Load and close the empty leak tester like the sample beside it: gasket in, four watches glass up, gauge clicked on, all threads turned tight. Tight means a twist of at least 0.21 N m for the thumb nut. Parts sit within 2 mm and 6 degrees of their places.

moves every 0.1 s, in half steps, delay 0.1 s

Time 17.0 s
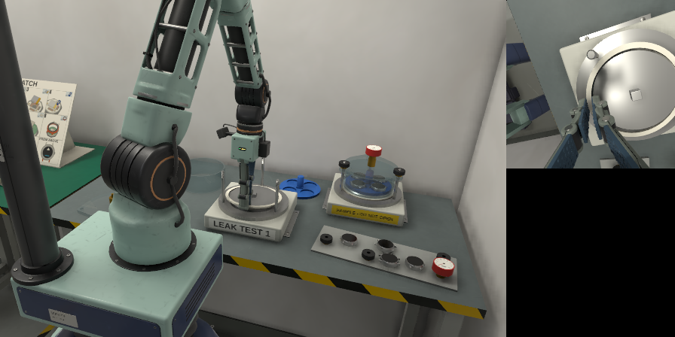C525 R498627473497600492531509595008e481490427

R500498500
hold
hold
R500500500500500500512
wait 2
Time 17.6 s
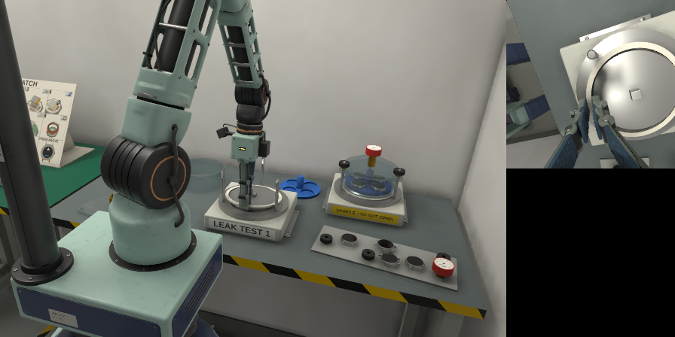C525 R498627473497600492531509595010e480490427

hold
hold
hold
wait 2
R505488506501504499500
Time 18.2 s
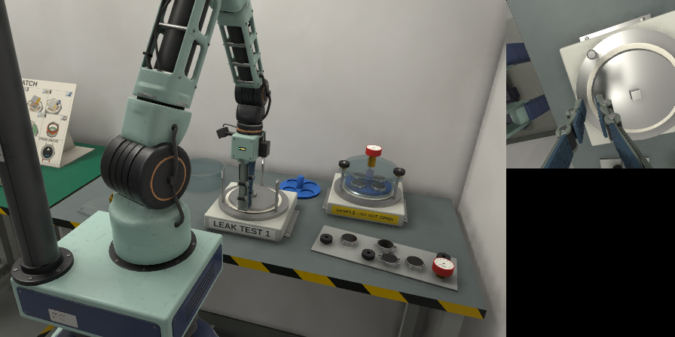C525 R498627473497600492531509595020e480490427

R509478513503510497503
R517470525504520496500
R524468535507530496504
R528466539509534495500
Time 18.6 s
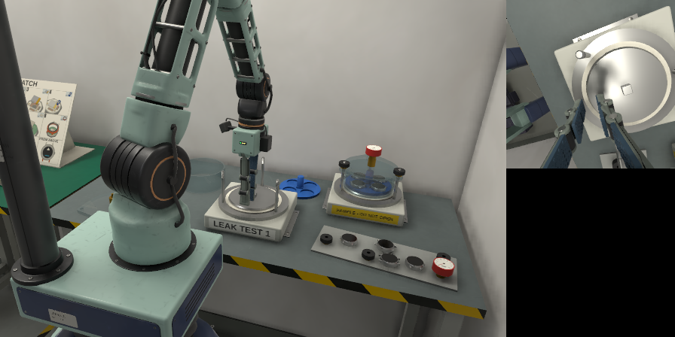C525 R501622477498600495541505591024e479488425

R529466541510534493500
R529468541510534496500
R531470542510534496504
R531474542510534496500
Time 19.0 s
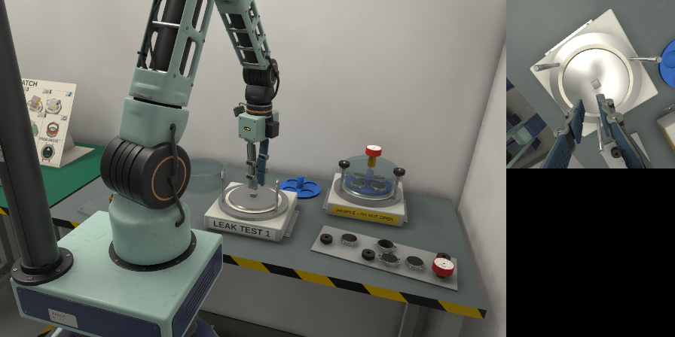C525 R507614486501600502563497577026e478488425

R531480545511534498500
R532484547511534498500
R533488545511534498504
R533492548513534499500
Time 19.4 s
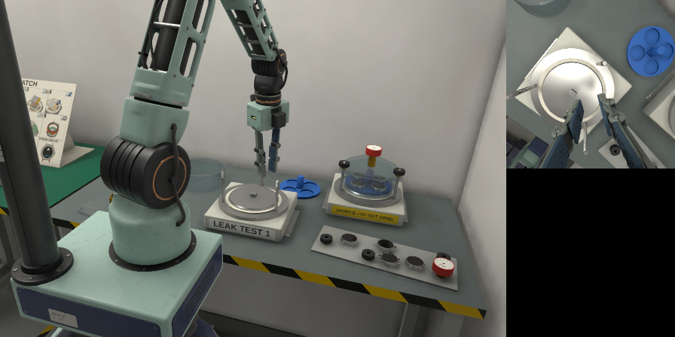C525 R514610495504599510581491558030e478489427

R533496548513534499500
R535502550513534499500
R535504550513534499503
R535508547513534502500
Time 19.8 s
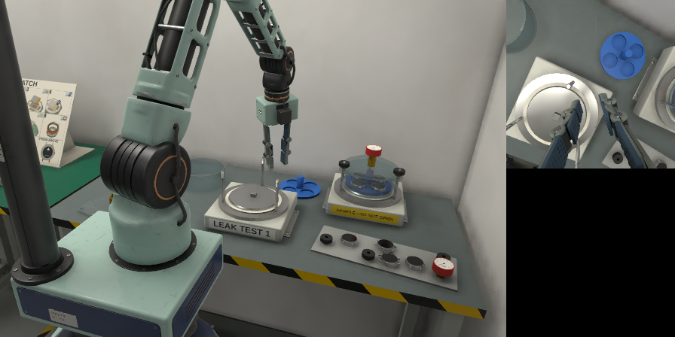C525 R521609506508598517593487534034e481492432

R532512544514534503500
R532516544515534502500
R529520544515532502504
R529526541514532503500
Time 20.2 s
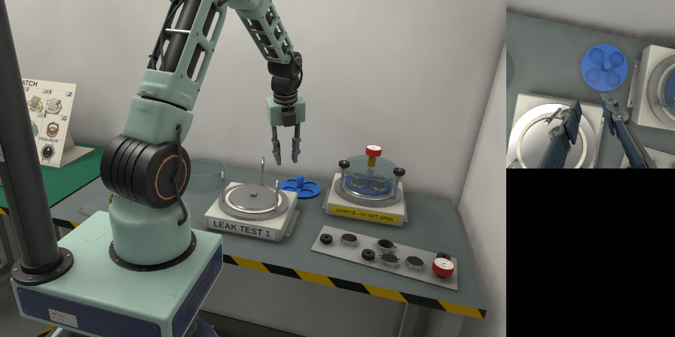C525 R528612516511596525599487508037e484496438

R531530540514534503500
R528534539515532505500
R527536538515532505504
R528538537515532505500
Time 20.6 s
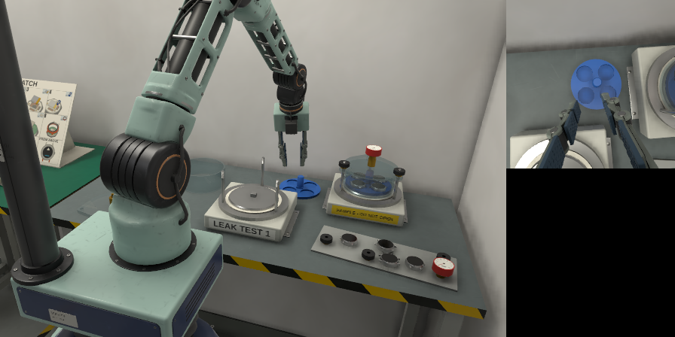C525 R535619525514594532598491482041e487502445

R525536536514530506500
R519528529514524506500
R515520522510516505500
R507510510504508502500
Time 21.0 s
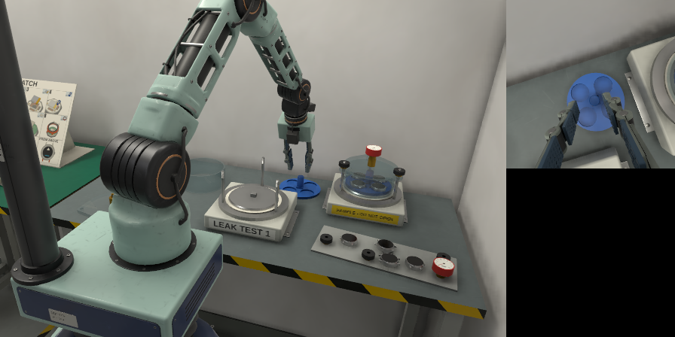C525 R540626532516591537593499462043e490508450

hold
hold
hold
R504512499
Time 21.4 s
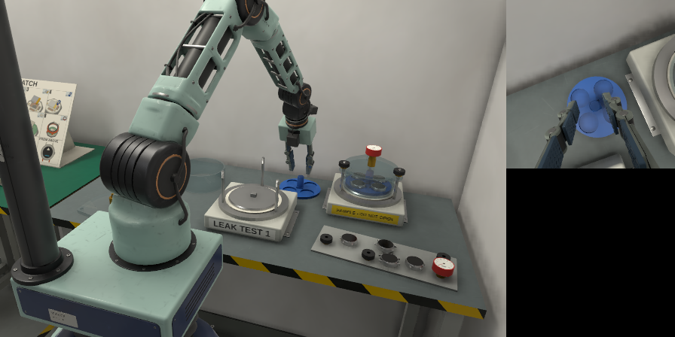C525 R540627533517591538592499460043e490508450

R507526499
R506534497
R501534499
R500534497
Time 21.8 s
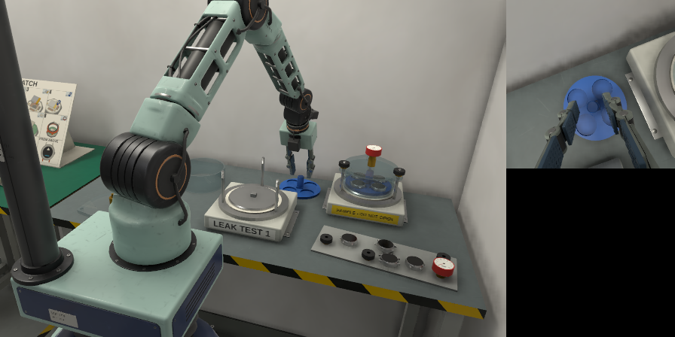C525 R541633532517591538592499461043e493511452

R500528500
R500516500
R499506501
hold
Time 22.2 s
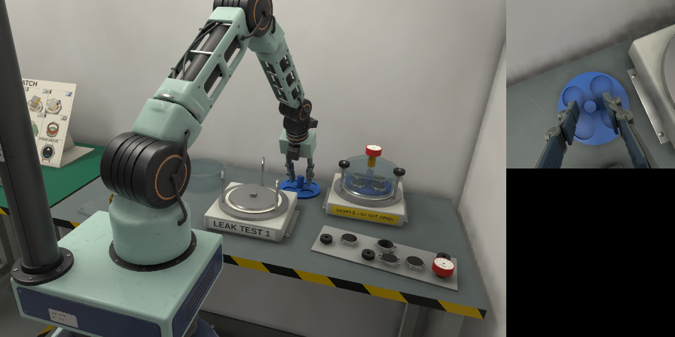C525 R541637532517591538592499461043e494513453

hold
R500500500500500500466
hold
hold
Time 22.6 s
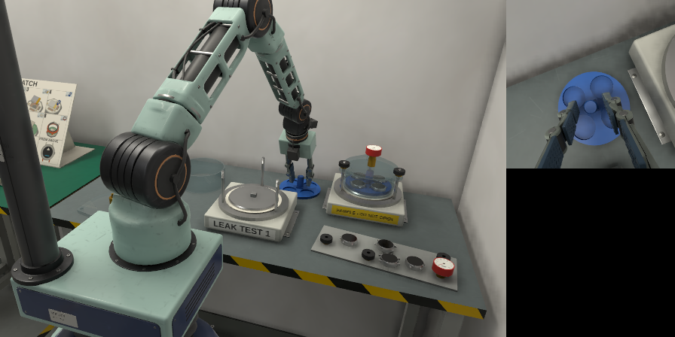C525 R541637532517591538592499461033e494513453

hold
hold
hold
hold
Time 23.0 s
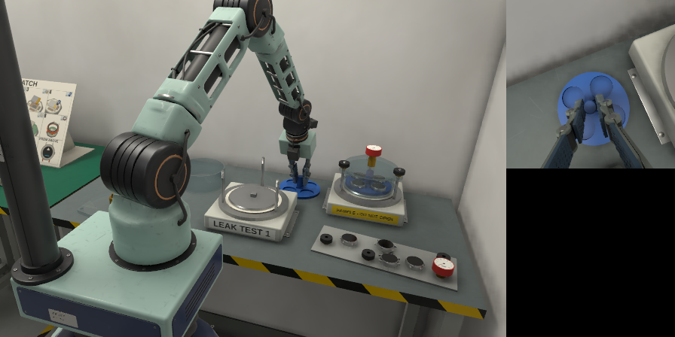C525 R541637532517591538592499461020e494513453

hold
R497482497
R495462494
R488434487
R481416479
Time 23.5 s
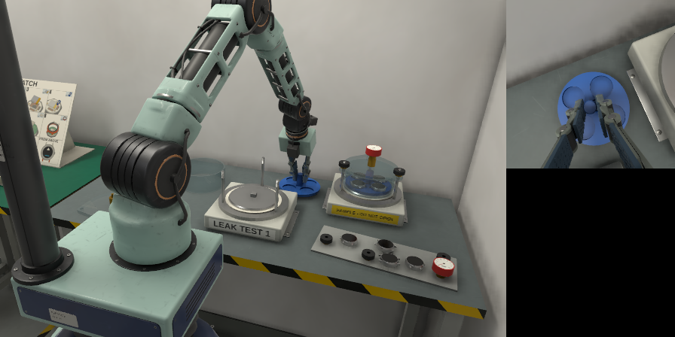C525 R540632531517591538592499461020e491508450

R479404474
R477402472
R476402473
R474404469
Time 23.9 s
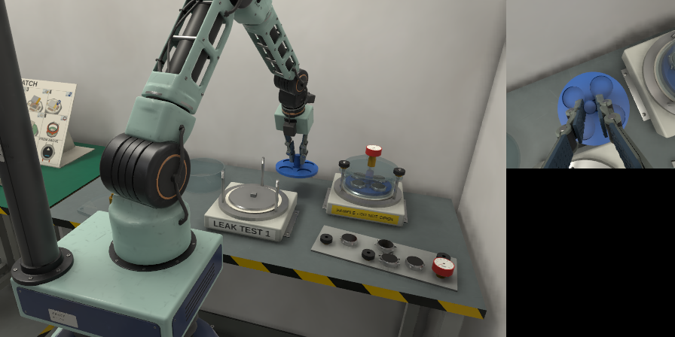C525 R535609525517591538592499461020e482496439

R468412462
R459418456
R450434443
R439450434
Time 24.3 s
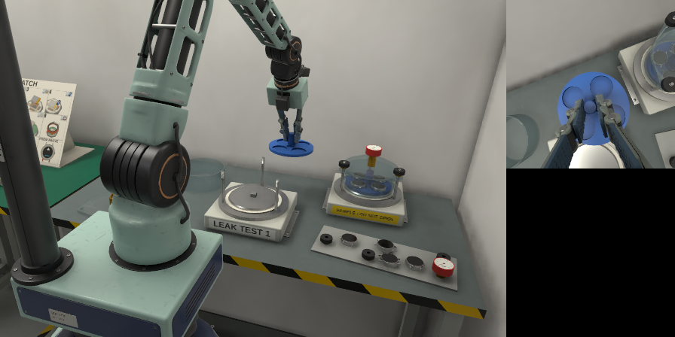C525 R527593517517591539592499461020e472487424

R437470428
R433488423
R434510425
R438530429
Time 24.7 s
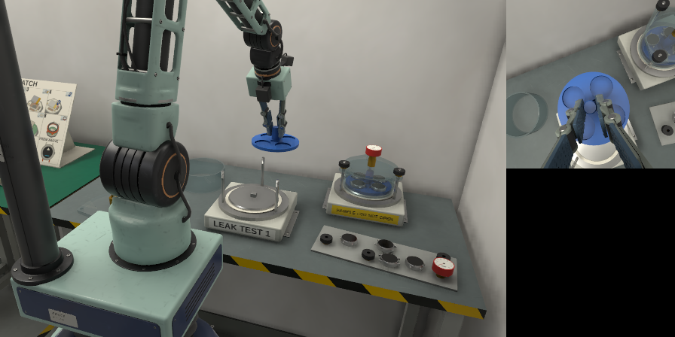C525 R513588501517590539592499460020e463481407

R447556442
R459578456
R477588475
R491588490
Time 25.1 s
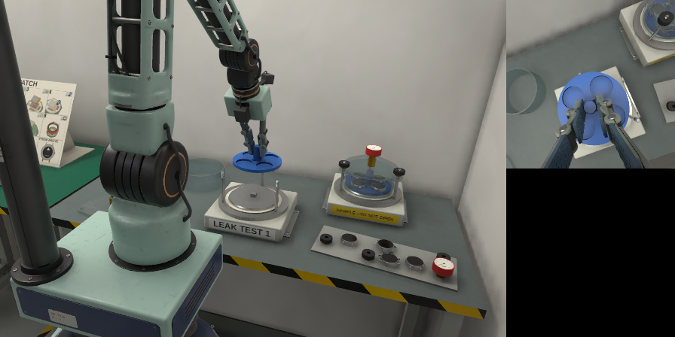C525 R503602490517591538592499460020e463481406

R497570497
R500546497
R500520497
hold
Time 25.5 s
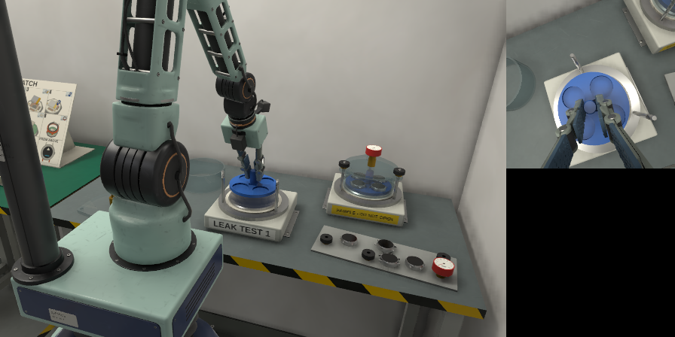C525 R503615489517591538592499461020e467483415

hold
hold
R501510501
R503520500
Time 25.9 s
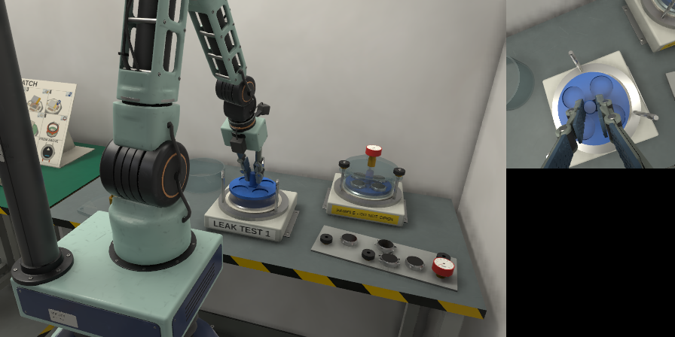C525 R503616489517591538592499461020e467483416

R503520500
R501514499501500501500
R500514500
R500518500
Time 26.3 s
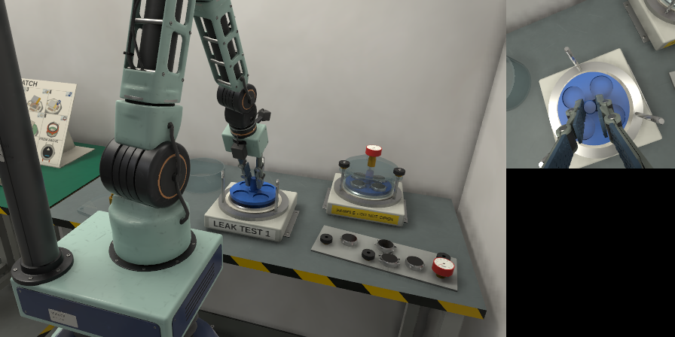C525 R503621489516591539592500461020e470484419

R499512501
hold
hold
R500502500500500500516
hold
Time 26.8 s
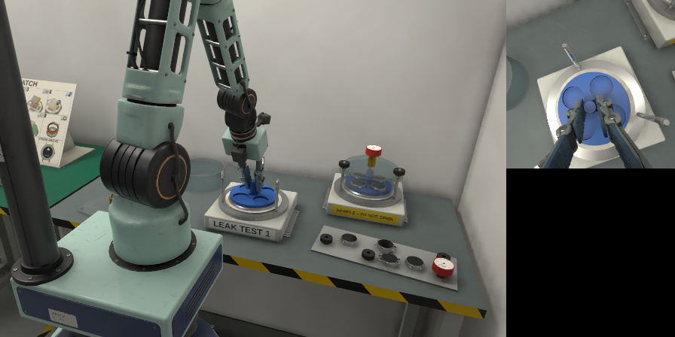C525 R503621489516591539592500461020e471485420

hold
hold
hold
hold
R500480500
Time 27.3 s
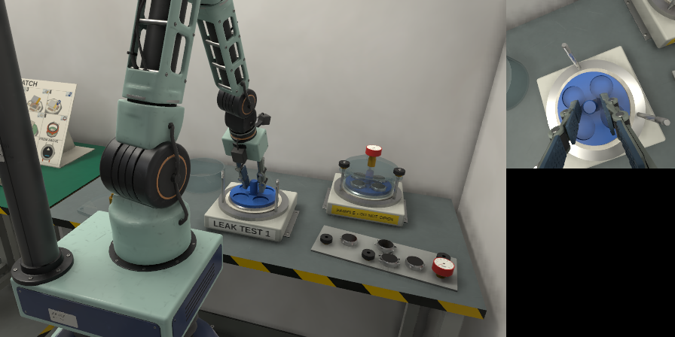C525 R503622489516591539592500461036e471485420

R501458499
R510440493497502503500
R525438488493504504504
R558458477491504505500
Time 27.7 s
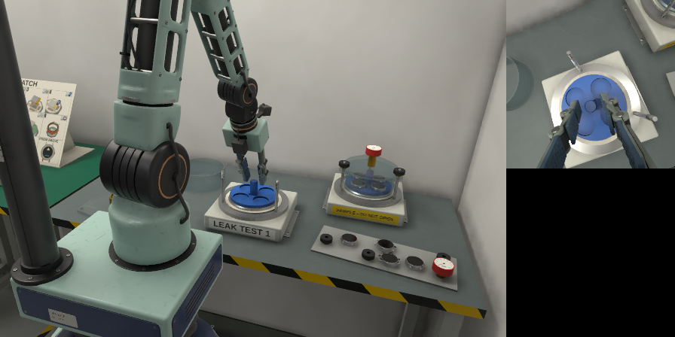C525 R505610488516592536591501460039e466482411

R584486464490506507504
R597500457490506507500
R597502457488506505500
R597502457488506505500
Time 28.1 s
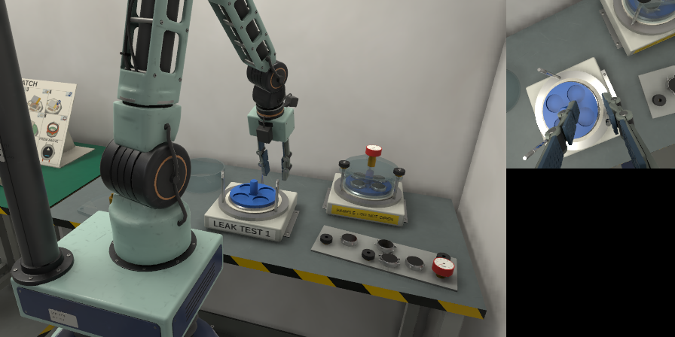C525 R522609480513595530590502456043e472483413

R597504457488506505504
R597508457490506504500e545518532
R597512457490506504503
R594520460488506505500
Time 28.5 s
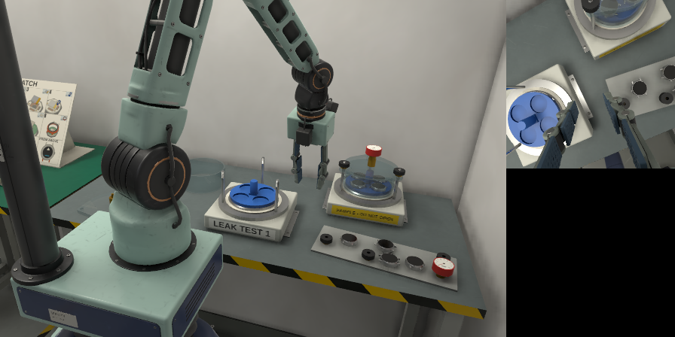C525 R545610470509597521588502452050e483487419

R594528457488506505500
R591536460488506505500
R588542460488506505505
R584550464489506502500
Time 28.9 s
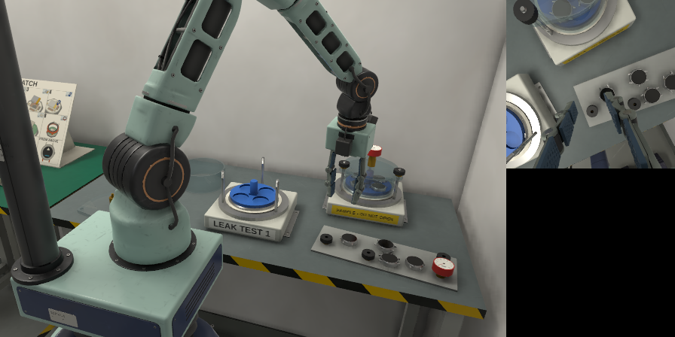C525 R563616462505599512586502449052e498496426

R579556465489506502500
R571558468490506504500
R564556472491506502503
R548544478493504501500
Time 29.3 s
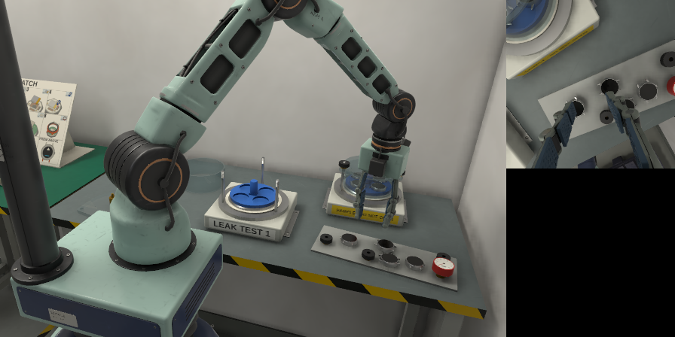C525 R580628455501600504583501445057e513509431

R532530487494502500500
R516516494
hold
hold
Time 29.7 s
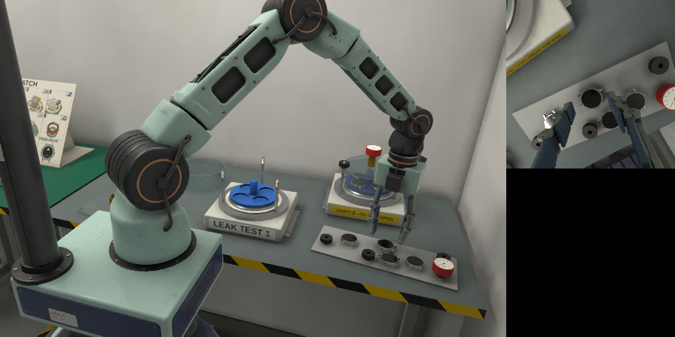C525 R586634452501600501582500443058e516514433

hold
R500512503500502500500
R501524501500504500500
R500528500500504500500
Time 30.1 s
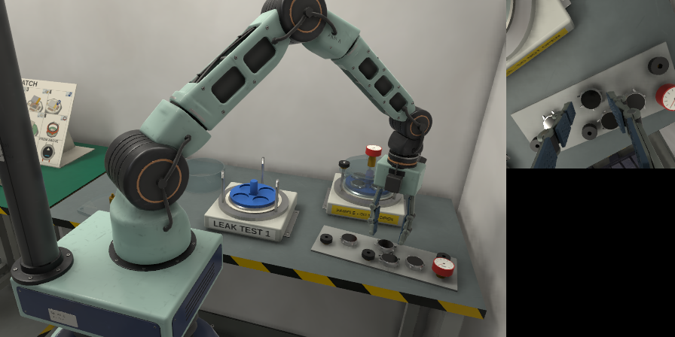C525 R586636452501600501582500442058e517515433

R500524500
R500518500
hold
hold
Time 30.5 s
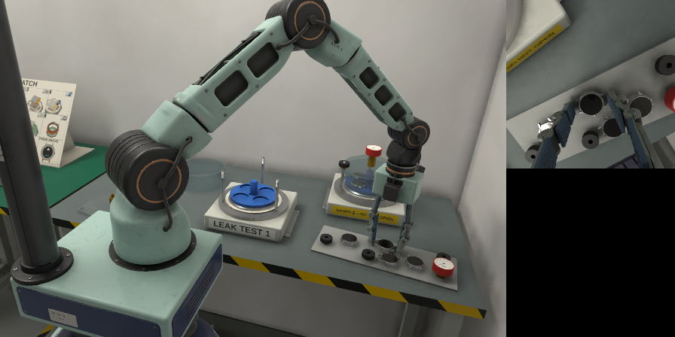C525 R586640452501600501581500442058e519517434

R500500500501500499482
hold
R500500500
hold
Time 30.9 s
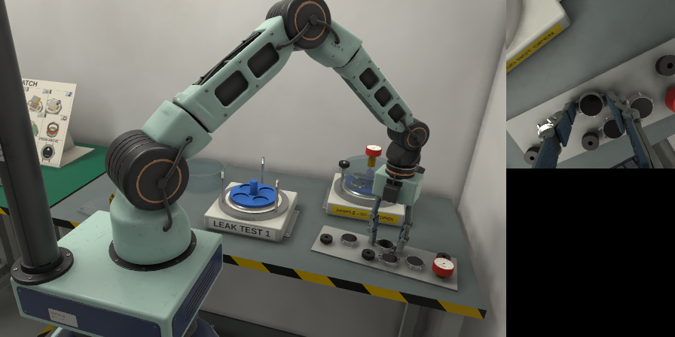C525 R586640452501600501581500442048e518517434

hold
hold
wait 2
R496482501
R486462505500496500500
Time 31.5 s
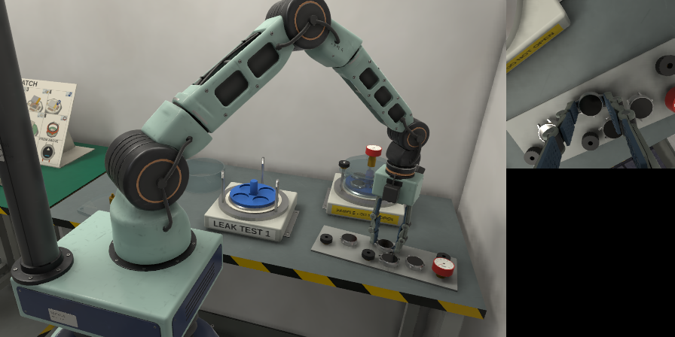C525 R585639453502600501581500442048e518516433

R464448514500488500500
R444442522499480501500
R431434525499474501500
R424430526499472501500
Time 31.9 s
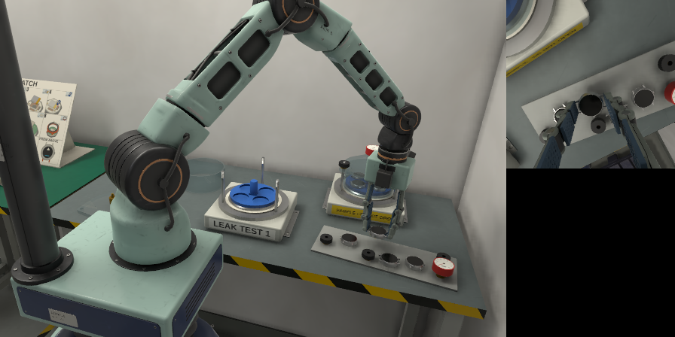C525 R577628456502600502587499451048e507505431

R424428526499474501500
R425428528500474503500
R424428529500472503500
R422430528500472503500
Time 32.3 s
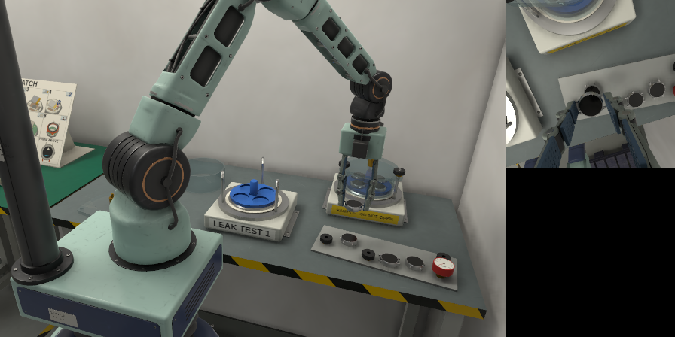C525 R558611463502600502596499472048e493494426

R421432529499472501500
R419436530499472501500
R415446532500472503500
R411456533500472503500
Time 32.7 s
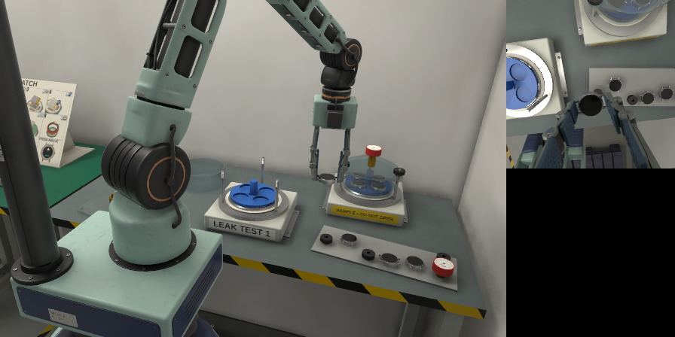C525 R543599468501600502599499490048e480487419

R405470535500472500500
R401486537500472500500
R402506535500470503500
R408526536500468503500
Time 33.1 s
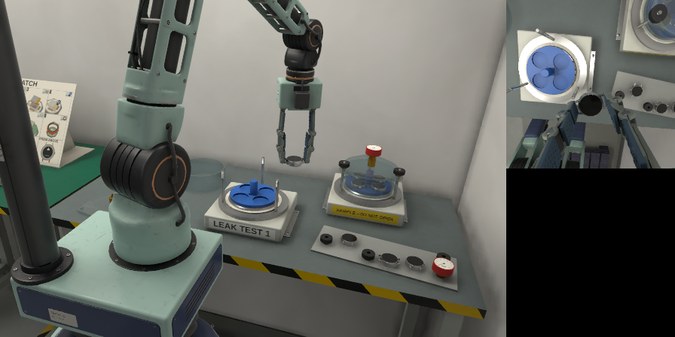C525 R522593476502600502599498511048e472484415

R428556528501466501500
R451580518501466501500
R476592509501470501500
R491590505501476501500
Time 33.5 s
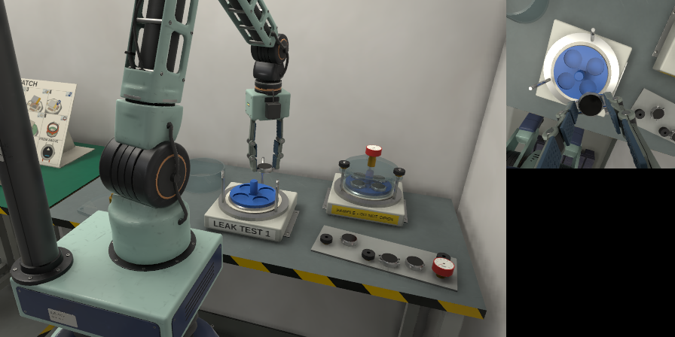C525 R508607481500600502593499536048e473486422

R500568500500484500500
R501544499501488499500
R500522500
hold
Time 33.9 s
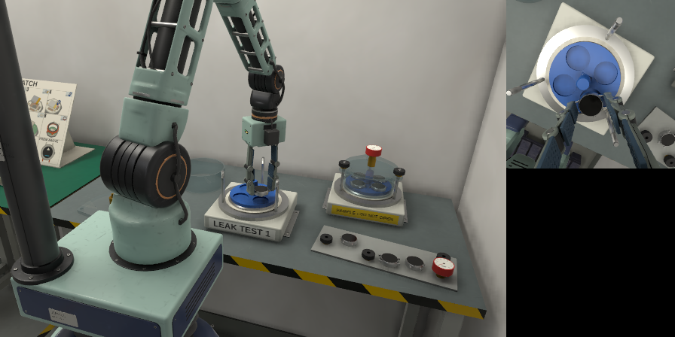C525 R508621482500600502588499547048e477489427

hold
hold
R501508499
R502516496
R500516497
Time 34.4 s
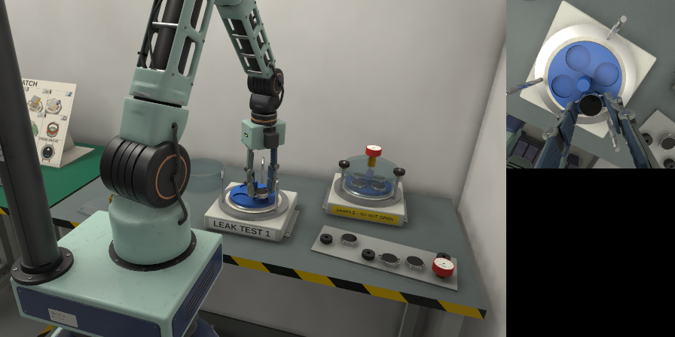C525 R508622481500600502588499547048e478489428

R500512500
R500510500
R500510500
hold
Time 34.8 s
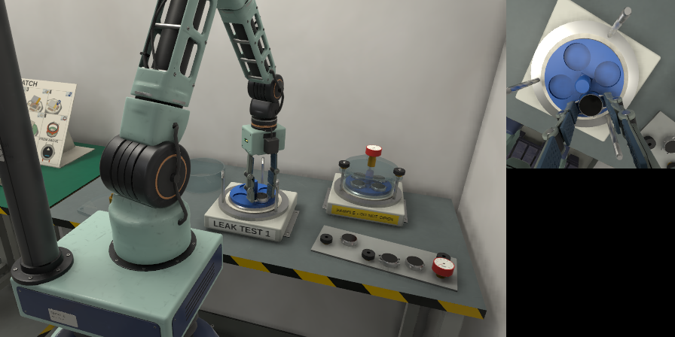C525 R508625481500600502588499547048e479490430

R500502500
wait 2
R500500500500500500510
R500500500500500500506
hold
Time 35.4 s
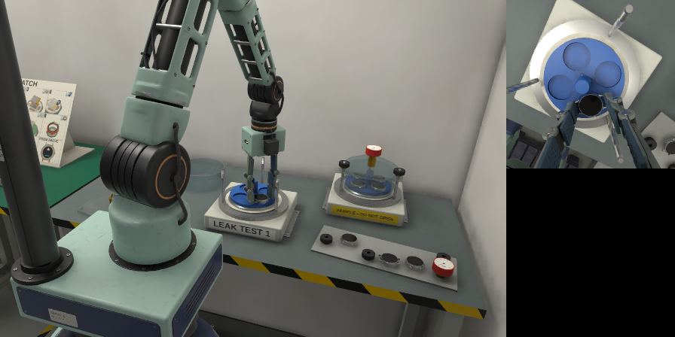C525 R508625481500600502588499547051e479490430

hold
hold
hold
R500484500500502500500
R500464500500508500500
